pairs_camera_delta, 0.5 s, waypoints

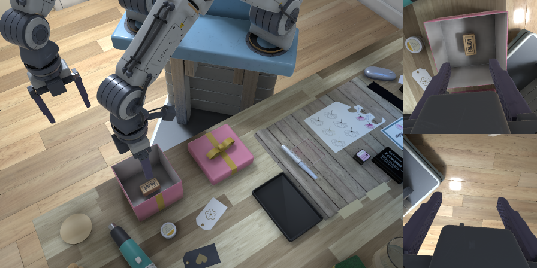R -325 -59 826, 1 56 83, -85 44 -29, 80. L -138 70 793, 1 56 83, -51 -71 48, 55. Camera 844, 0 -56 -83

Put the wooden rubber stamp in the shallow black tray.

R: position x=+0 y=+0 z=+0 | L: position x=+1 y=+71 z=+103 rotation rx=+0.0 ry=-0.4 rz=-0.6
